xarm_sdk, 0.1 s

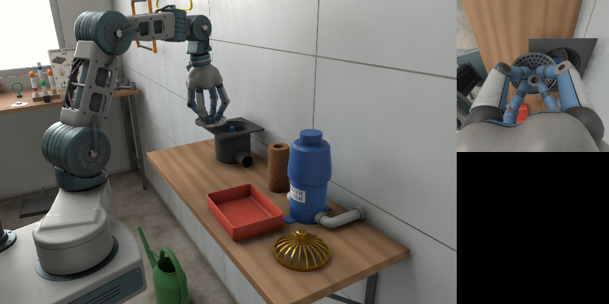R 571 200 156, 10 -3 -99, 51 -86 8, 22, tips 0 -18 157, 22 0 157, 0 23 157, -19 0 156. Base. Camera -103 -670 484, 60 70 -38, 75 -66 -4
arm.set_servo_cartesian([570.8, 200.5, 155.7, 175.6, -4.0, 31.0])
arm.set_gripper_position(119)
arm.move_thumb(0.0, -18.3, 156.6)
arm.move_index(21.9, 0.0, 157.0)
arm.move_middle(0.0, 23.2, 157.2)
arm.move_ring(-19.2, 0.0, 156.5)
base.move(0.0, 0.0, 0.0)

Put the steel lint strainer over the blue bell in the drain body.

arm.set_servo_cartesian([610.1, 187.2, 151.5, 175.6, -4.3, 31.0])
arm.set_gripper_position(40)
arm.move_thumb(0.0, -9.6, 152.7)
arm.move_index(7.1, 0.0, 149.8)
arm.move_middle(0.0, 7.3, 149.8)
arm.move_ring(-5.5, 0.0, 149.5)
